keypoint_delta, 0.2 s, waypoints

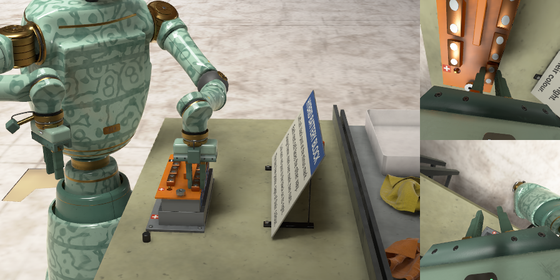R -382 657 1428, 0 100 1, -65 -1 76, 31. L -50 769 1577, 0 100 0, 100 0 -8, 21. Base. Camera 875, -1 38 93, 100 2 0

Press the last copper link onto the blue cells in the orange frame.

R501500500499500500499500500 L500496500479500502521500498 B500500500
